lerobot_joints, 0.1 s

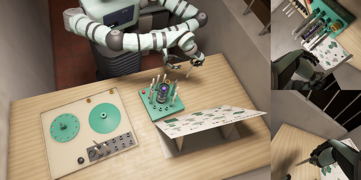R joints 117 10 -78 53 111 -69 49, 554 207 215, -10 3 -99, 74 67 -5, 4, tips 13 30 105, 20 45 106, 5 46 105. L joints 73 53 -77 138 34 -133 57, 503 162 184, 74 66 -12, -67 75 -1, 30, tips 12 -18 105, 20 -61 106, 5 -61 105. Torso joints 190. Base. Camera 905 -325 1000, -41 22 -89, 49 87 -1
{"right_j1.pos": 116.6, "right_j2.pos": 9.7, "right_j3.pos": -78.4, "right_j4.pos": 52.8, "right_j5.pos": 111.1, "right_j6.pos": -69.2, "right_j7.pos": 49.5, "right_grip.pos": 4, "right_thumb_x.pos": 12.6, "right_thumb_y.pos": 29.8, "right_thumb_z.pos": 104.7, "right_index_x.pos": 20.0, "right_index_y.pos": 45.4, "right_index_z.pos": 105.7, "right_middle_x.pos": 4.9, "right_middle_y.pos": 46.5, "right_middle_z.pos": 105.4, "left_j1.pos": 73.3, "left_j2.pos": 52.8, "left_j3.pos": -76.6, "left_j4.pos": 138.2, "left_j5.pos": 34.0, "left_j6.pos": -132.8, "left_j7.pos": 57.3, "left_grip.pos": 37, "left_thumb_x.pos": 12.3, "left_thumb_y.pos": -18.1, "left_thumb_z.pos": 105.0, "left_index_x.pos": 20.4, "left_index_y.pos": -60.8, "left_index_z.pos": 105.6, "left_middle_x.pos": 5.2, "left_middle_y.pos": -60.6, "left_middle_z.pos": 104.9, "t1.pos": 190.3, "forward.pos": 0.0, "left.pos": 0.0, "turn_left.pos": 0.0}

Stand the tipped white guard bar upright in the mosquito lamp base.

{"right_j1.pos": 119.3, "right_j2.pos": 9.7, "right_j3.pos": -75.9, "right_j4.pos": 50.0, "right_j5.pos": 114.3, "right_j6.pos": -73.4, "right_j7.pos": 48.5, "right_grip.pos": 0, "right_thumb_x.pos": 13.0, "right_thumb_y.pos": 33.1, "right_thumb_z.pos": 103.9, "right_index_x.pos": 20.1, "right_index_y.pos": 42.8, "right_index_z.pos": 105.3, "right_middle_x.pos": 5.3, "right_middle_y.pos": 45.8, "right_middle_z.pos": 104.9, "left_j1.pos": 73.3, "left_j2.pos": 52.8, "left_j3.pos": -76.6, "left_j4.pos": 138.2, "left_j5.pos": 34.0, "left_j6.pos": -132.9, "left_j7.pos": 57.3, "left_grip.pos": 38, "left_thumb_x.pos": 12.3, "left_thumb_y.pos": -18.2, "left_thumb_z.pos": 105.0, "left_index_x.pos": 20.4, "left_index_y.pos": -60.8, "left_index_z.pos": 105.5, "left_middle_x.pos": 5.2, "left_middle_y.pos": -60.6, "left_middle_z.pos": 104.9, "t1.pos": 190.4, "forward.pos": -0.1, "left.pos": -0.1, "turn_left.pos": 0.0}
